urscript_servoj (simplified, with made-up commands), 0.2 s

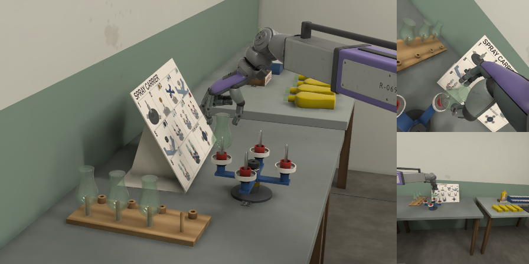R joints 41 90 154 30 -66 -59, 639 -387 200, 1 -4 -100, 98 19 1, 50, tips 14 15 122, 24 79 123, 7 80 123, -8 31 76, -18 32 68. Torso joints 701. Base. Camera 220 1140 720, 28 -90 -33, -95 -31 2
servoj([0.7139, 1.5699, 0.154, 0.5246, -1.1606, -1.0309])
rq_move(119)
set_thumb([0.014, 0.015, 0.122])
set_index([0.024, 0.079, 0.123])
set_middle([0.007, 0.080, 0.123])
set_ring([-0.008, 0.031, 0.076])
set_little([-0.018, 0.032, 0.068])
set_torso([0.701])
set_base([0.000, 0.000, 0.0000])

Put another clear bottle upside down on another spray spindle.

servoj([0.7136, 1.5789, 0.155, 0.5221, -1.1679, -1.0259])
rq_move(118)
set_thumb([0.015, 0.015, 0.122])
set_ring([-0.008, 0.031, 0.078])
set_little([-0.018, 0.032, 0.071])
